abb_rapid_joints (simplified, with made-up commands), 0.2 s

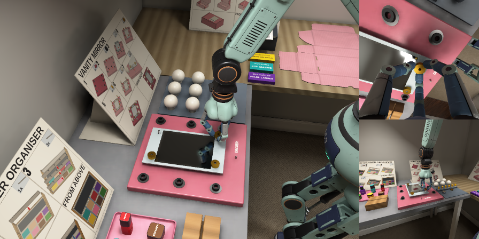R joints -7 30 117 -2 25 -164, 412 55 69, 0 0 -100, -99 12 0, 20, tips 0 -17 146, 17 8 146, -15 9 146. Torso joints 277. Base. Camera 407 822 841, 12 -72 -68, -99 -17 1
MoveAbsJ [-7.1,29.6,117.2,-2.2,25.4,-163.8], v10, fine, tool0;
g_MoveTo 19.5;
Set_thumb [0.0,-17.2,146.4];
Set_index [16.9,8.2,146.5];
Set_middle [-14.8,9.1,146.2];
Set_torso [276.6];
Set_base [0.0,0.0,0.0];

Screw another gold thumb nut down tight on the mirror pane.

MoveAbsJ [-7.1,30.2,117.3,-2.3,24.6,-163.8], v30, fine, tool0;
g_MoveTo 4.8;
Set_thumb [0.0,-8.5,142.1];
Set_index [4.9,2.2,140.5];
Set_middle [-4.8,3.1,141.2];
